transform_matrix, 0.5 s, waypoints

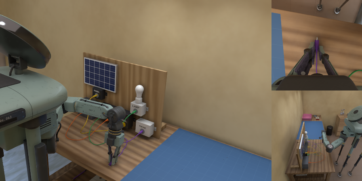R 528 -131 19, -9 -1 -100, -15 99 0, 11. Base. Camera -329 -792 809, 79 50 -36, 56 -83 6
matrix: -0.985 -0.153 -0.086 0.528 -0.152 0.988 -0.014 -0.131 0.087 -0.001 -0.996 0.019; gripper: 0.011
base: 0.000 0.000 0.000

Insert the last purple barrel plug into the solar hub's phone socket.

matrix: -0.982 -0.170 -0.087 0.521 -0.169 0.986 -0.016 -0.115 0.088 -0.001 -0.996 0.059; gripper: 0.000
